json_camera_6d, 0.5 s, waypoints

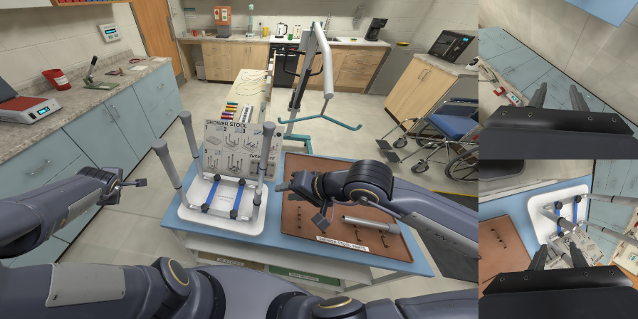R 141 102 501, -46 26 85, -80 -54 -27, 44. L -435 100 586, -42 19 89, 3 98 -20, 45. Base. Camera 727, 0 -70 -71
{"right": {"position": [0.141, 0.102, 0.501], "rotation": [-0.384, 0.804, -0.454, -0.800, -0.535, -0.270], "gripper": 0.044}, "left": {"position": [-0.435, 0.100, 0.586], "rotation": [0.906, 0.063, 0.418, 0.026, 0.979, -0.203], "gripper": 0.045}, "base": [0.000, 0.000, 0.000]}

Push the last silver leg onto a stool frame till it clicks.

{"right": {"position": [0.309, 0.151, 0.548], "rotation": [-0.734, 0.351, -0.581, -0.494, -0.863, 0.102], "gripper": 0.044}, "left": {"position": [-0.434, 0.100, 0.585], "rotation": [0.906, 0.063, 0.418, 0.026, 0.979, -0.203], "gripper": 0.045}, "base": [0.000, 0.000, 0.000]}
